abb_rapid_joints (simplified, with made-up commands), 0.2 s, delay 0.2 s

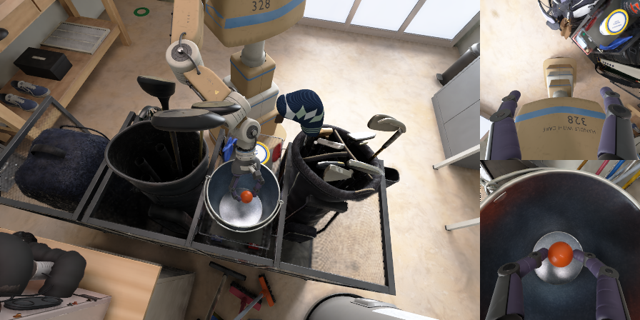R joints 75 39 -76 56 -55 -34 -165, 615 -456 911, 52 -26 -81, -26 -95 15, 37, tips 0 -26 146, 0 27 146. L joints 168 -13 -128 77 -21 84 -57, 284 -11 1276, 0 0 -100, 0 -100 0, 126, tips 0 75 146, 0 -74 147. Torso joints 529. Camera 771 -607 1612, -36 26 -90, 54 84 3
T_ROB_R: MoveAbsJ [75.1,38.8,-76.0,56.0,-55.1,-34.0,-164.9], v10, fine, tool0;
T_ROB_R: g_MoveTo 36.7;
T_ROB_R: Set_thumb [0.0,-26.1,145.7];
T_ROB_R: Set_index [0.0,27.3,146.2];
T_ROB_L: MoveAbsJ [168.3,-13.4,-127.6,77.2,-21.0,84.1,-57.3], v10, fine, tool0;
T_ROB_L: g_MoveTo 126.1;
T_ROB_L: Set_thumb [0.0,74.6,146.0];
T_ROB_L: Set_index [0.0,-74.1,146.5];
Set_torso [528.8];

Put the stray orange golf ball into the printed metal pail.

T_ROB_R: MoveAbsJ [74.0,27.4,-93.3,26.7,-43.4,-9.0,-170.9], v600, fine, tool0;
T_ROB_R: g_MoveTo 21.8;
T_ROB_R: Set_thumb [0.0,-12.5,141.8];
T_ROB_R: Set_index [0.0,7.4,140.3];
T_ROB_L: MoveAbsJ [168.3,-13.4,-127.5,77.1,-21.0,84.3,-57.3], v10, fine, tool0;
